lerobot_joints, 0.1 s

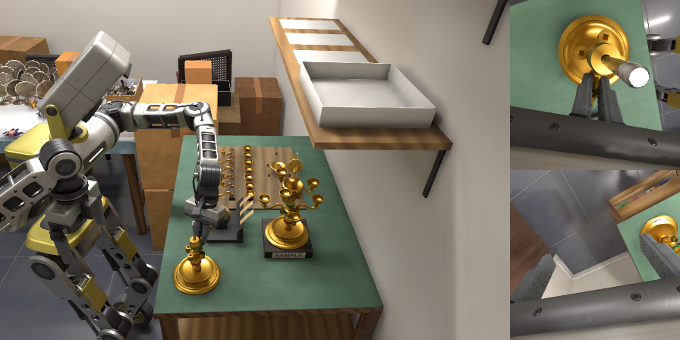R joints 155 73 -114 118 -54 115 -131, 280 -319 348, 0 0 -100, 0 100 0, 110. L joints 98 10 -101 80 -72 69 -37, 449 -62 129, -7 -26 -96, -97 24 0, 9. Torso joints 428. Base. Camera 735 -818 966, -14 80 -58, 98 21 5
{"right_j1.pos": 155.2, "right_j2.pos": 73.2, "right_j3.pos": -113.8, "right_j4.pos": 118.1, "right_j5.pos": -54.4, "right_j6.pos": 115.4, "right_j7.pos": -130.8, "right_grip.pos": 100, "left_j1.pos": 97.6, "left_j2.pos": 9.6, "left_j3.pos": -100.7, "left_j4.pos": 80.3, "left_j5.pos": -71.5, "left_j6.pos": 69.4, "left_j7.pos": -36.7, "left_grip.pos": 8, "t1.pos": 428.2, "forward.pos": 0.0, "left.pos": 0.0, "turn_left.pos": 0.0}

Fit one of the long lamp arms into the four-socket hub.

{"right_j1.pos": 155.3, "right_j2.pos": 73.2, "right_j3.pos": -113.8, "right_j4.pos": 118.1, "right_j5.pos": -54.4, "right_j6.pos": 115.4, "right_j7.pos": -130.8, "right_grip.pos": 100, "left_j1.pos": 97.6, "left_j2.pos": 9.5, "left_j3.pos": -100.7, "left_j4.pos": 80.4, "left_j5.pos": -71.6, "left_j6.pos": 69.4, "left_j7.pos": -36.7, "left_grip.pos": 20, "t1.pos": 428.2, "forward.pos": 0.0, "left.pos": 0.0, "turn_left.pos": 0.0}
